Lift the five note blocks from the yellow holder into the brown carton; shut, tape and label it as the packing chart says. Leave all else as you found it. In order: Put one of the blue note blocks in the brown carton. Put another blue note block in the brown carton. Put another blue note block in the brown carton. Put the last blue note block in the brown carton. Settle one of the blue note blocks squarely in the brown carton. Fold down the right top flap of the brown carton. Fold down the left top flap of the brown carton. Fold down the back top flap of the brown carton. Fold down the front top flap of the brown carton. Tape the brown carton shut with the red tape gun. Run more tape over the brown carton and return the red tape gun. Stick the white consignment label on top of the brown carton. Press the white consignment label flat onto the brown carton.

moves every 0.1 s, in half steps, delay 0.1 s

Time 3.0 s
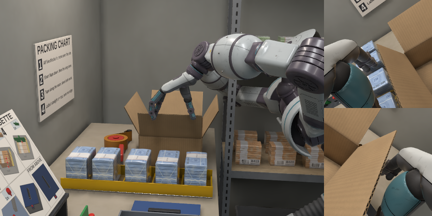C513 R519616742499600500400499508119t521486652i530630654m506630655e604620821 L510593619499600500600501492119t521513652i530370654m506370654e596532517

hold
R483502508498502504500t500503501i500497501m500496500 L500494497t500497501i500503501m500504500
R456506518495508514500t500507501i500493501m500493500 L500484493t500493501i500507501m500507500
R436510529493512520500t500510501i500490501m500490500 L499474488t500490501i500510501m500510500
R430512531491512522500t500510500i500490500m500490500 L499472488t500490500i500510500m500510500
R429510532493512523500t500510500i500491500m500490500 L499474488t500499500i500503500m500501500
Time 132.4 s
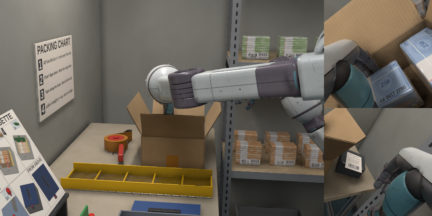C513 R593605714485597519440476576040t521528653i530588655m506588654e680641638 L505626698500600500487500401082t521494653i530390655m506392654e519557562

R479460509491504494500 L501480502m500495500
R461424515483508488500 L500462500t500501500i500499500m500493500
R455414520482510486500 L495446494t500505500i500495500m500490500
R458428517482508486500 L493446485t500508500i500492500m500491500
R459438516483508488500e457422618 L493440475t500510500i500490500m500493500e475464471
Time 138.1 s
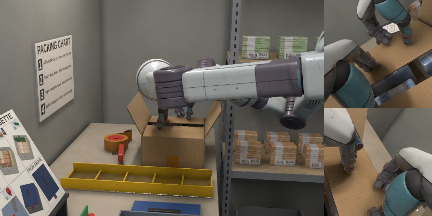C513 R524616702500600500445500584041t522527654i530588655m506588654e644609686 L499616680500600503488503401119t521511652i530370654m506369654e507551542

L498506501t502497501
Rt499502499
R513482500500494500500
R535444496500482500500t500500499e535470529 L499506498m499500500
R556414495500472500500t500499500
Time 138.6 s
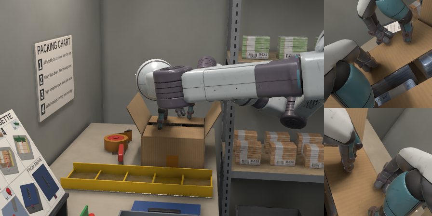C513 R525615702500600500444500583039t521529653i530588655m506588654e645609687 L499616681500600503488503401119t522511652i530370654m506370654e507552542

R568406493500470500500 Lm499500501
R572414492497470500500 Lt500497501
R577418492497470500500
R582426492497470500500
R588440490499470498500
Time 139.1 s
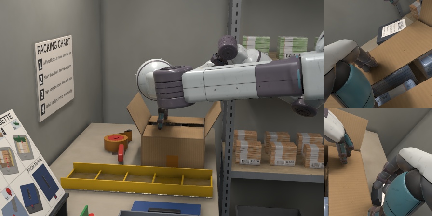C513 R544591700499600501423499564040t521528653i530588655m506588654e660598696 L499616680500600503488503401119t522510652i530370654m506370655e507551542

R596458487499468498500e581496494
R605478485497466500500e584522471
R605500482496466498500e587536456 Lt500499500
R599512485498468497500e583536451 Lm500500499
R573536490498474497500
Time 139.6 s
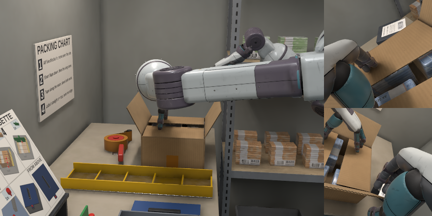C513 R567584697499600501409498542040t521528653i530588655m506588654e683598692 L499616680500600503488503401119t522510652i530370654m506370655e507552542

R538568496498482497500 Lt500498500
R491568502499490498500
R450542508 Lt501497501
R420512511 Lm500501501
R407504513 Lt501498501
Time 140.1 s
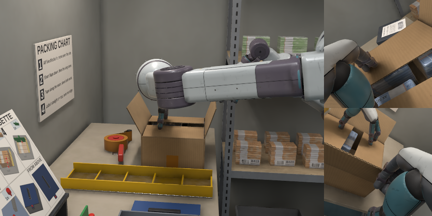C513 R571595696499600501404499529040t521528653i530588655m506587654e691606684 L499616680500600503488503401119t522510652i530370654m505369654e507552542

R406508512e423484534
R407516513m500502500e421496522
R411526513e427504510 L496494495499492496500m500501501
R419534512e436510501 L494470489497478490500t501499500
R433542508m500504501 L489448483495468486500
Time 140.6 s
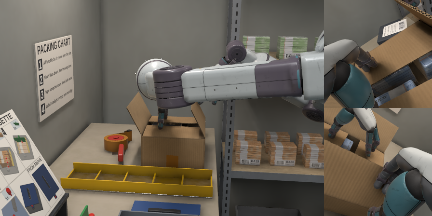C513 R548599699500600500404500529038t521528653i530588655m506584653e672602692 L499615680502600503492503400118t522509653i530370654m506370655e507551542

R448554505m499508502 L490440480496464485500t500504500m500500499
R461564502 L490444477501464484500t499505499m500499499
R470570503m500503501 L490448477503464485500e482464461
R478560501i501504500m500499500 L489450479503464485500e484464459
R490534500i501505501m500498500 L487450477503464485500e486466458
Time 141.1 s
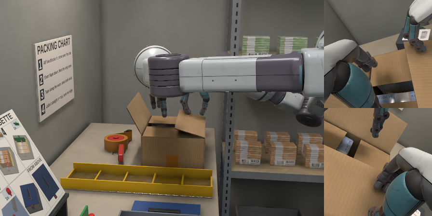C513 R537611700500600500404500529040t521528653i529585654m505591655e664607689 L498602675513599504521501402119t522514652i530370654m506370654e503542534

Rm500498500 L489450476506464485500e487472457
Ri500505501 L486452475506466485500e488474459
Ri500505501 L481458475506466485500
Ri500505501 L473466475506466485500
L463474475509464488500
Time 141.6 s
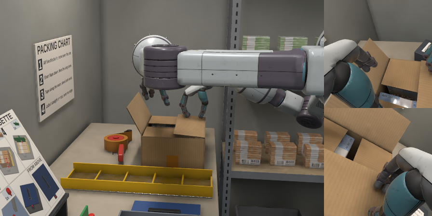C513 R535614700499600500404499529039t521528653i530587654m505588655e664609688 L495589670523596515550501414119t522514651i530370654m506370654e500534523

Ri500505501 L456480476512464493500
L448488475514464495500
L439492473515466493500e496506458
L441500475515466493500
Ri500504500 L445512477515464493500
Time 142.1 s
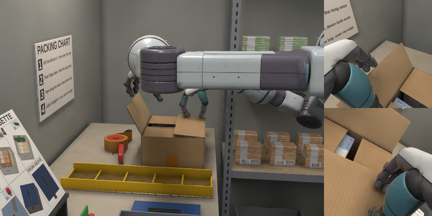C513 R535614700499600500404499529040t521528653i530589655m505588655e664609688 L481583663523591535577505437119t522514651i530370654m506370654e498534513

L463536481514466495500
L483560485510470497500
L520562490506478498500e501546489
L557540489e501528489
Ri500502501 L581510488e500512487
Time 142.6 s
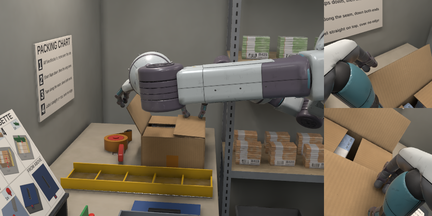C513 R535615700499600500404499529041t521528653i530589654m505588655e664609688 L477594659516586548591506459119t522514651i530370654m506370654e498544506

L591500488e501508489
L594514488e502514496
L593522489i499504501e503518500
Ri501500500 L587532491498500497500i499505501e502524503
L578538493i499505501e505530506
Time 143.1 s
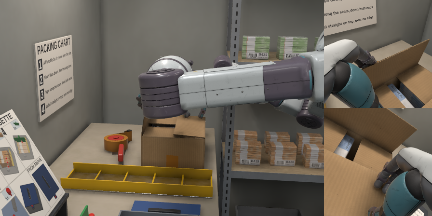C513 R535614700499600500404499529041t521528653i530590655m505588655e664608687 L497594656514586549591508459119t522514651i531368653m506370654e498548503

Ri501499500 L561542494505494496500i499504502e508544504
L542546493513482497500i499507503e513566500
L528558494519474495500i499506502m500503501e519586498
Ri500499500 L515560496521470494500i499504501e526592501
L506556495518472494500i499501500m499505501e526582498
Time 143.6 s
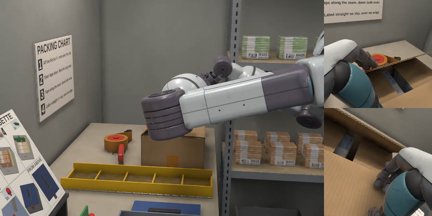C513 R535615700499600500404499529041t521528653i530590655m505588655e664609688 L511605654508580560596510473119t522514651i530374655m507366654e501561504

Ri499499499 L503552490515478493500m498506502e522568493
Ri499499499 L496544485509486496500i500497499e516546485
L489536479i501497499m496507501e509526478
Ri500498500 L486528475499496496500i501497499m495508501e503510475
L487532473
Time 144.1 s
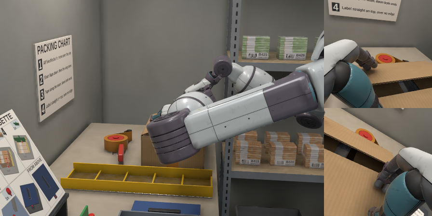C513 R535614700499600500404499529040t521528653i530589654m505588655e664609687 L509613651500573568599512487119t522513651i530371654m509367654e506575501

Ri500498500 L489526479m494508501
Ri500498500
Lt496500500m493506501
Lt494499500
Lm493506501
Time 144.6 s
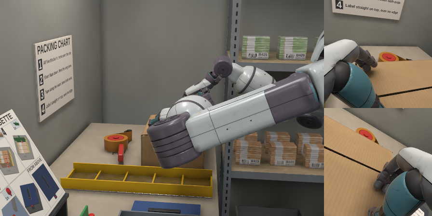C513 R535615700499600500404499529040t521528653i530587654m505588655e664609687 L508615648500573568599511488119t525515651i530370653m508370654e506576497

Lt493499500
Lm494505501
R498502501 Lt492498499
Ri500501501 L498516497t492498499
Lt492499498m495504501
Ri500501500 Lt491502498
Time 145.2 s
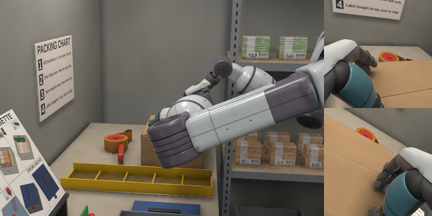C513 R535615700499600500404499529039t521528653i530587655m505588655e664609687 L508615648500573568599510488119t522514651i530370653m505371655e506576497

Lt491504497
Lm496503501
Lt492504498
Lt493502499m496502501
hold
Lt496500499m496501500
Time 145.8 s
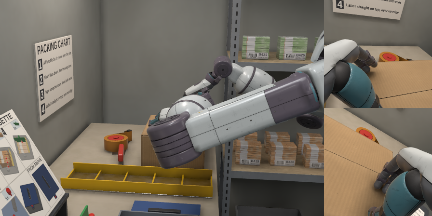C513 R535615700499600500404499529040t521528653i530588655m505588655e664609687 L508615648500573568599510488119t518517649i530370653m505372655e506576497

hold
R484472502 Lm497501500
R464436502 Lt496502498
R440426493502496499500 Lm497501500
R425448477503492498500
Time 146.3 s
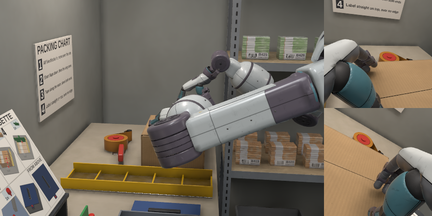C513 R531607701499600500404499529040t521528653i530588655m505588655e659607689 L508615648501573568599510488119t518517649i530370653m505371655e506576497

R411476463506488498500 Lt497502499m497500500
R402492454507484500500
R397502451508482501500 Lm497499500
R397504451508484501500 Lt497500499
R397506451510484500500 Lt498500499
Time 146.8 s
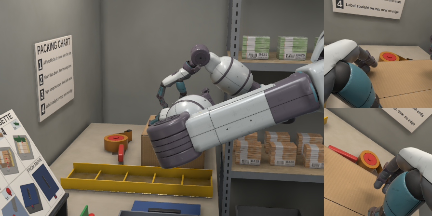C513 R508602690500600506401499517040t521528653i530588655m505588655e634604689 L508615648501573568599510488119t518518649i530370653m506371655e506576496

R395506449510484500500 Lt497501499m497499500
R395506449508484501500 Lt498503499m497499500
R397506448508482501500 Lm497498500
R401512453508482501500
R407520458508484501500
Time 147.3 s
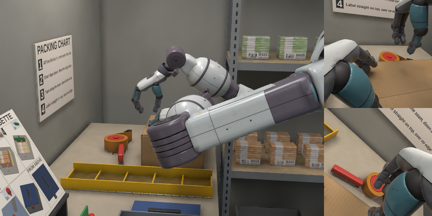C513 R481603677500599514400500502040t521528653i530588655m505588655e610601682 L508615648501573568599510488119t519518649i530370653m506371655e506576496

R417538468506488501500
R427556478504492502500 Lt498502498
R437578490
R447594500 Lt498501499m496498499
R454606505
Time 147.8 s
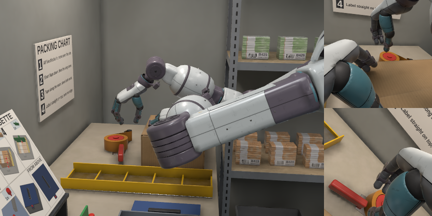C513 R462615671499598518400501494040t521528653i530588655m505588655e595600673 L508615648501573568599510488119t520519648i530370653m506370655e506576496

R459610506 Lt497500500m496498500
R471582505
R487540503
hold
hold
